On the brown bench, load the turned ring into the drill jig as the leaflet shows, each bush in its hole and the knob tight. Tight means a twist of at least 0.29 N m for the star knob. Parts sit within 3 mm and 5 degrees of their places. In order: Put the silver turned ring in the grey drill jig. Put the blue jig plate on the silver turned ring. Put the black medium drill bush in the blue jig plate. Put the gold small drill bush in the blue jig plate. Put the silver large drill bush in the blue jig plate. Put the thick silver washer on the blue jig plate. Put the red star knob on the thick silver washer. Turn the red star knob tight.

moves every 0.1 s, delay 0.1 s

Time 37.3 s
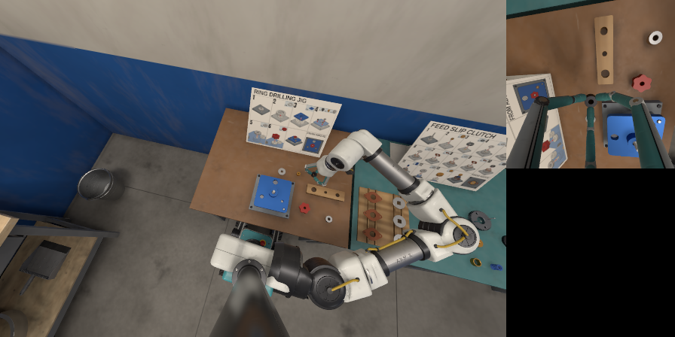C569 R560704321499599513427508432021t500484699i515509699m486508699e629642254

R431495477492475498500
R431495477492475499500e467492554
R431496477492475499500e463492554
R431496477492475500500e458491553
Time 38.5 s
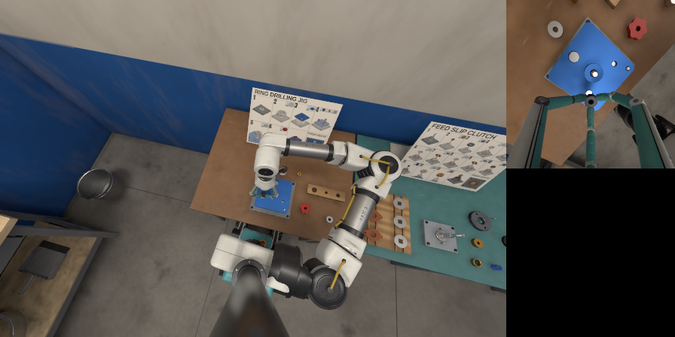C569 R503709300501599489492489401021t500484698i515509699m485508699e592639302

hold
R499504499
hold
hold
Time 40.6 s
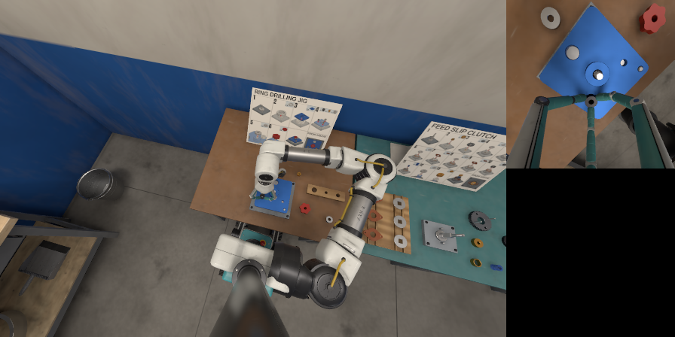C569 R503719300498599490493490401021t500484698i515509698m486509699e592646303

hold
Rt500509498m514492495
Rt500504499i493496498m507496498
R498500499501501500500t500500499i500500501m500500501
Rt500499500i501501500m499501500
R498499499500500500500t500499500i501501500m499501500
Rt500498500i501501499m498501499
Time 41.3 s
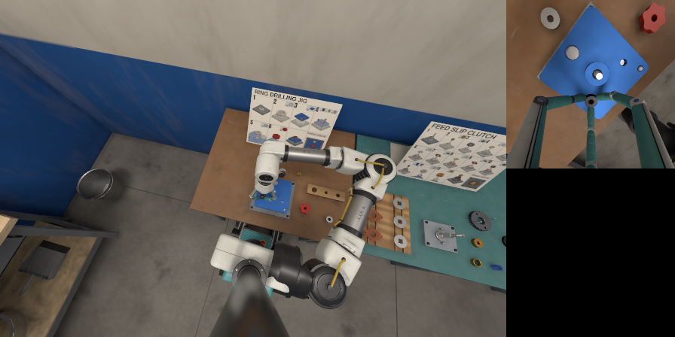C569 R503719300498600491492490401024t500483698i517510699m485510700e592646303

R499496500500500500500t500497500i502502500m497502500
R500485500501499500500t500493500i505503500m494503500
R503473501502498500500t500494501
R512467505505492499500
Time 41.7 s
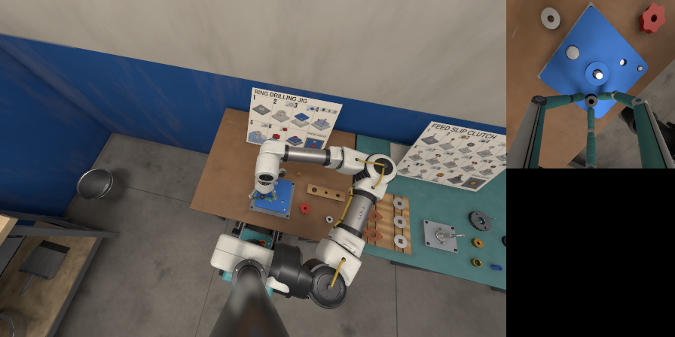C569 R503717300498600491492490401031t500478699i519512699m482512699e592646303

R522467509509487499500m498500500
R529472512511482499500t500499500m499500500
R532476514513480498500t500502500i499499500m502499500
R533483514513479497500i498498500m503498500
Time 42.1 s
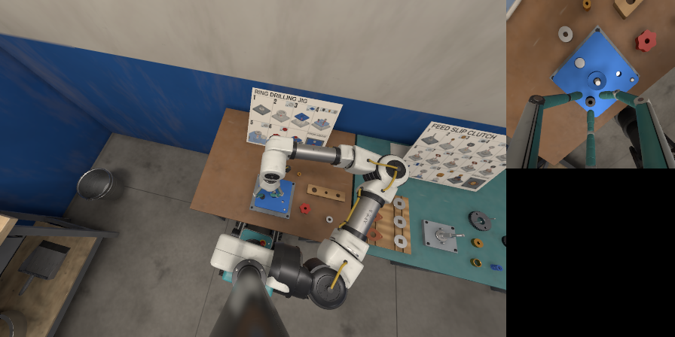C569 R509707303499600498504498400039t500474699i522513699m478513699e597639298

R533489515514479496500t500507498i493495498m508495498
R534496515513480495500t500501500i498499500m501499500
R534502515513480495500t500504499i496498499m504498499
R534507515513480494500t500498501i502502501m497502501
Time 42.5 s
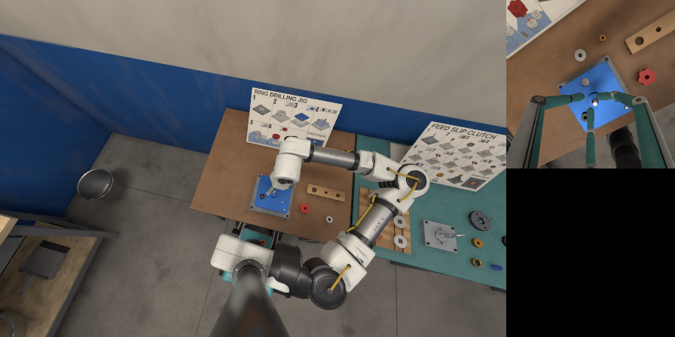C569 R520703309501599513527512405027t500479698i518510698m483509698e607637290

R533510514513480493500i502501501
R533511514513480492500
R533512515513480492500
R533512515513481491500e529508459
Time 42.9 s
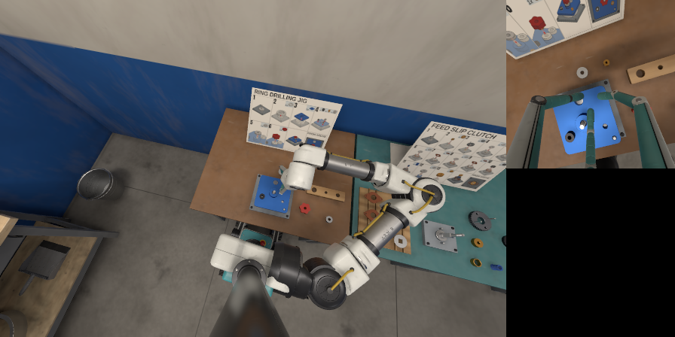C569 R531706315503596528549523416032t500478699i519511699m481511699e615639280

R534512515513481490500
R533512515513482489500
R532511514512482489500
R527510511510485491500
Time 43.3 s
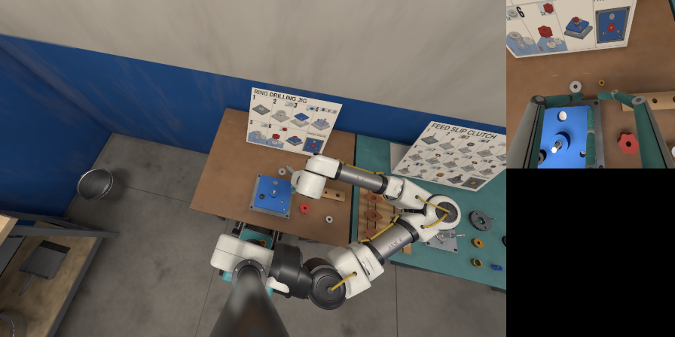C569 R543710321506591542568527432032t500478699i520511699m481511699e623642267

R520507508508489493500
R511504505505493495500
hold
hold
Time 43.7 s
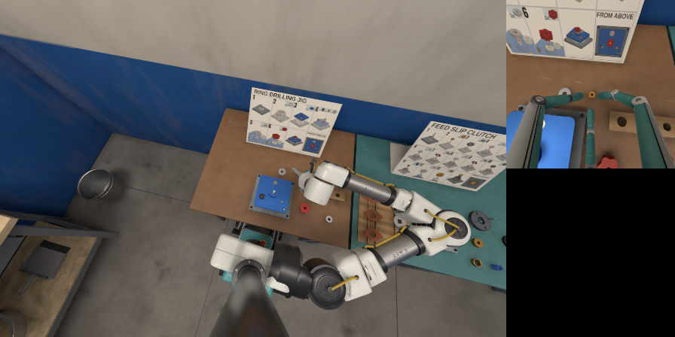C569 R550713325507586551579527445032t500478699i520511699m481511699e628645257

hold
hold
R499502502496500501500
R499505505491500501500
R500509509486500502500
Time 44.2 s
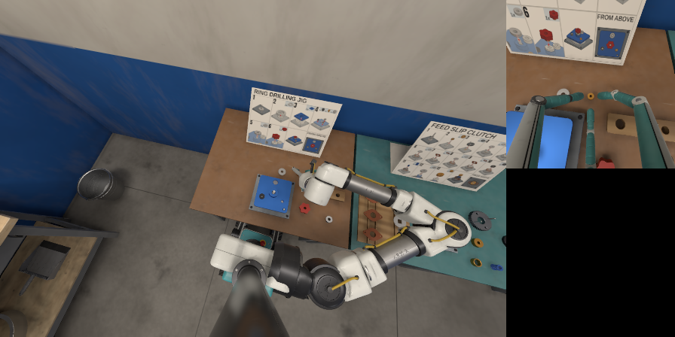C569 R551713326507585552580526446032t500478699i520511699m481511699e628645257

R500512512482500502500
R500514513480500503500
R500515513479500503500
R500516513478500503500e489505522
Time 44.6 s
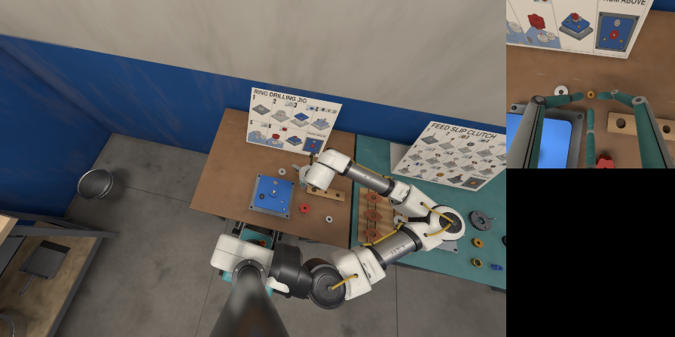C569 R551717328505593535580518442032t500478699i520511699m481511699e626646262

R500517513479500502500
R500519513480500502500
R500522512482500502500
R500523508487500502500
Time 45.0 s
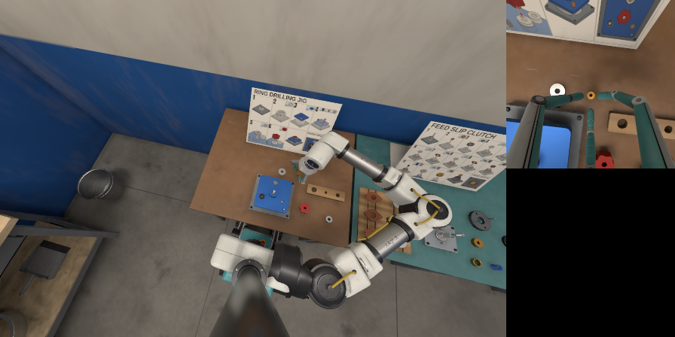C569 R552723331502599512580506440032t500478699i520511699m481511699e622648270

R500522504
R499515501497500500500
hold
R499502500
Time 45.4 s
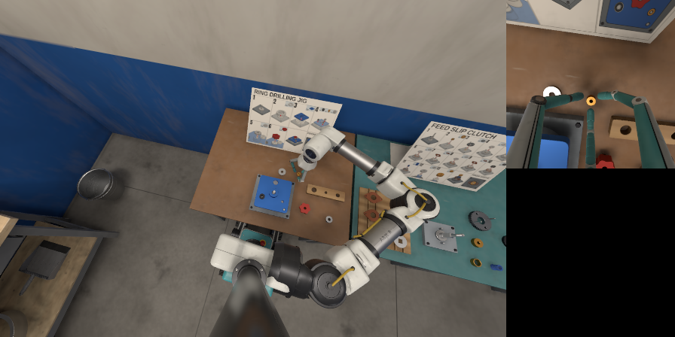C569 R552731332500600500579500439032t500478699i520511699m481511699e619652275

R499500499t500502500i498499500m502499500
Rt500507500i493496500m506496500
Rt500511500i490494500m510494500
Rt500503500i499499500m501499500
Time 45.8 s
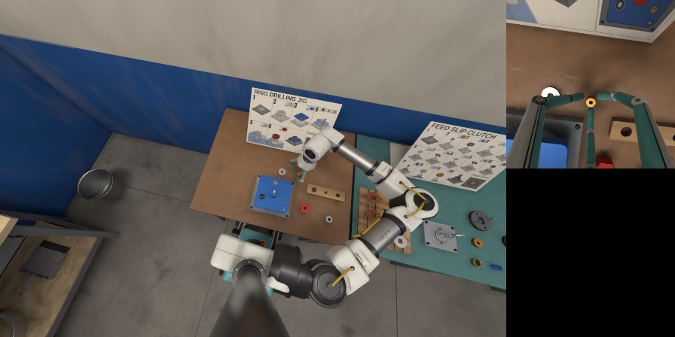C569 R552732332500600500579500439027t500480699i517510699m483510699e619652275

Rt500503499i495497498m505497498
Rt500507497i490494496m510494496
Rt500511496i486492495m514492495
Rt500510497
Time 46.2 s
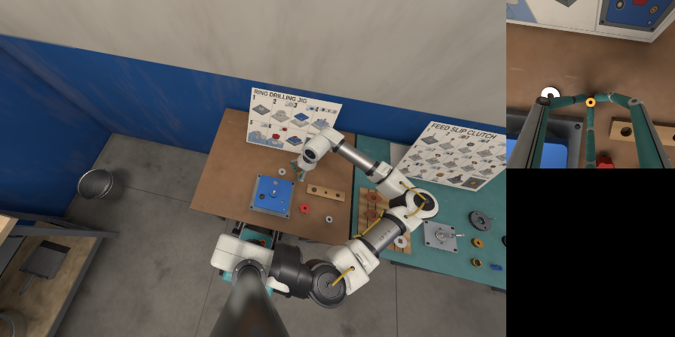C569 R552732332500600500579500439016t500485699i513507699m487507699e619652275

hold
hold
R499486499
R498472498
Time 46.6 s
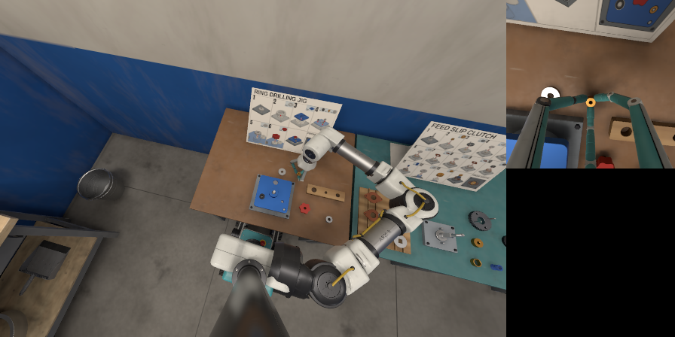C569 R552732332500600500579500439015t500486698i512507699m488507699e619652275

R495456494500497500500
R489449486500494500500
R481457473500488500500e501479496
R473470460500483500500
